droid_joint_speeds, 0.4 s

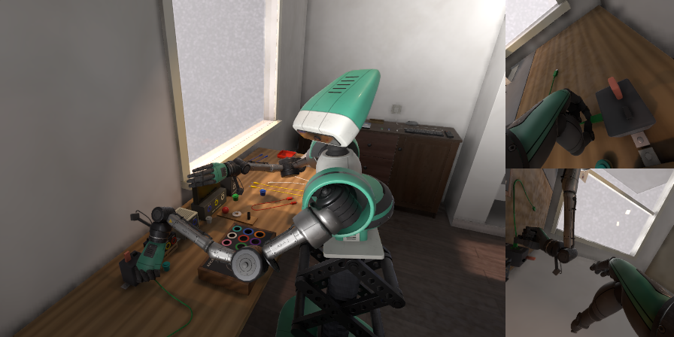R joints 56 35 -51 114 52 -15 -61, 563 65 279, 90 40 -13, -34 87 35, 96, tips 15 -12 123, 21 106 124, 4 106 125, -13 107 122, -28 104 102. L joints 58 21 -29 68 5 -106 99, 632 310 36, 10 -13 -99, -4 -99 12, 0, tips 14 -40 107, 19 -53 109, 6 -44 65, -10 -42 58, -22 -41 52. Torso joints 207. Base. Camera 131 903 746, 21 -89 -41, -97 -23 0

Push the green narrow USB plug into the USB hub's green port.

[0.00, 0.00, 0.00, 0.00, 0.01, 0.01, 0.00, 0.00, 0.000, 0.000, 0.000, 0.000, 0.000, 0.000, 0.000, 0.000, 0.000, 0.000, 0.000, 0.000, 0.000, 0.000, 0.000, 0.05, -0.04, -0.01, -0.09, -0.01, 0.03, 0.00, 1.00, -0.001, 0.013, 0.008, -0.003, -0.013, 0.008, 0.000, 0.000, 0.006, 0.000, 0.002, 0.005, 0.002, 0.001, 0.005, 0.000, 0.000, 0.000, 0.000]
